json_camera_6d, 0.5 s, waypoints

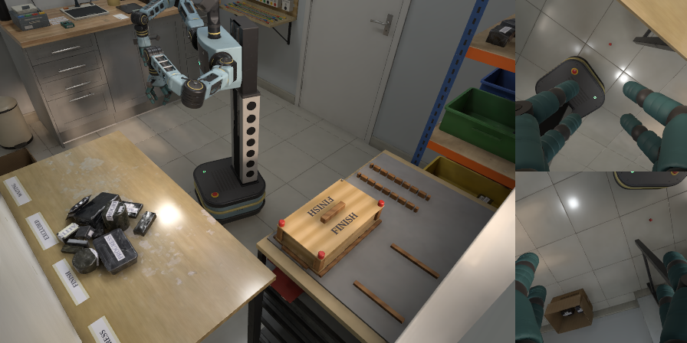R -624 -633 1995, -3 76 65, 39 61 -69, 112, tips 19 -66 131, 19 66 131, -19 66 131, -19 -66 131. L -465 -341 1686, -4 79 62, -98 -15 14, 40, tips 18 28 131, 19 -28 131, -19 -28 131, -19 28 131. Base. Camera 1850, 3 -76 -65
{"right": {"position": [-0.624, -0.633, 1.995], "rotation": [0.922, -0.234, 0.310, 0.387, 0.608, -0.693], "gripper": 0.112, "thumb": [0.019, -0.066, 0.131], "index": [0.019, 0.066, 0.131], "middle": [-0.019, 0.066, 0.131], "ring": [-0.019, -0.066, 0.131]}, "left": {"position": [-0.465, -0.341, 1.686], "rotation": [-0.206, 0.597, -0.775, -0.978, -0.154, 0.141], "gripper": 0.040, "thumb": [0.018, 0.028, 0.131], "index": [0.019, -0.028, 0.131], "middle": [-0.019, -0.028, 0.131], "ring": [-0.019, 0.028, 0.131]}, "base": [0.000, 0.000, 0.000]}

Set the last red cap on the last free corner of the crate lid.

{"right": {"position": [-0.623, -0.633, 1.994], "rotation": [0.922, -0.234, 0.310, 0.387, 0.610, -0.691], "gripper": 0.112, "thumb": [0.019, -0.066, 0.131], "index": [0.019, 0.066, 0.131], "middle": [-0.019, 0.066, 0.131], "ring": [-0.019, -0.066, 0.131]}, "left": {"position": [-0.465, -0.340, 1.685], "rotation": [-0.206, 0.598, -0.774, -0.978, -0.155, 0.141], "gripper": 0.040, "thumb": [0.018, 0.028, 0.131], "index": [0.019, -0.028, 0.131], "middle": [-0.019, -0.029, 0.131], "ring": [-0.019, 0.028, 0.131]}, "base": [-0.030, -0.051, -0.142]}
